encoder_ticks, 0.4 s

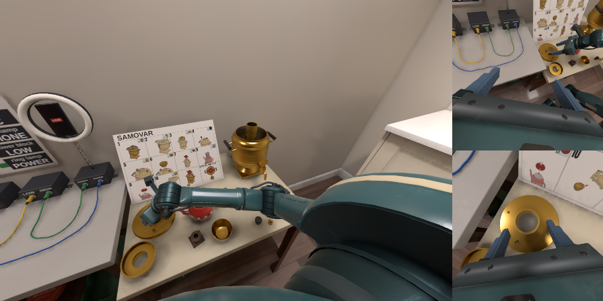R joints 42 20 -62 99 -154 73 36, 507 -3 62, 51 27 -82, 47 -88 0, 76. L joints -6 63 39 123 -83 86 -17, 389 353 316, 53 -48 -70, -67 -74 0, 110. Torso joints 325. Base. Camera 103 -48 569, 68 -44 -58, -55 -84 0
2526,2275,1342,3179,299,2878,2457,76,1981,2768,2487,3452,1108,3031,1853,110,325,0,0,2048

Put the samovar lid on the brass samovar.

2525,2265,1340,3151,298,2859,2451,76,1981,2768,2486,3451,1108,3031,1852,110,325,0,0,2048
